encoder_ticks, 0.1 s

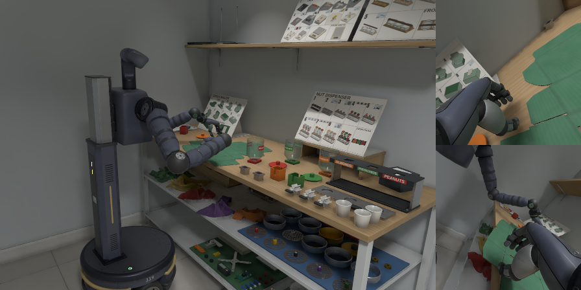R joints -20 56 18 118 121 -71 -70, 354 -259 833, 10 49 -86, 18 84 50, 35, tips 15 21 124, 21 70 126, 4 72 125, -12 72 122, -28 76 109. L joints 45 12 -39 88 13 -70 30, 680 54 828, 27 -6 -96, -94 18 -27, 35, tips 15 -21 124, 21 -70 126, 4 -72 125, -12 -72 122, -28 -76 109. Torso joints 581. Base. Camera -692 -1657 1354, 61 75 -26, 78 -62 2
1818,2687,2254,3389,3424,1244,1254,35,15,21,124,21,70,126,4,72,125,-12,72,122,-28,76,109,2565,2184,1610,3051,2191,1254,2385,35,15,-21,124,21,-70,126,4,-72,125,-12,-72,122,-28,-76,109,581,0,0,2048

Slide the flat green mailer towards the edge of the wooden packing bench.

1814,2671,2238,3374,3409,1243,1229,16,15,31,124,21,57,126,4,60,125,-12,60,122,-28,63,109,2550,2185,1607,3044,2182,1274,2388,16,15,-31,124,21,-57,126,4,-60,125,-12,-60,122,-28,-63,109,580,0,0,2048
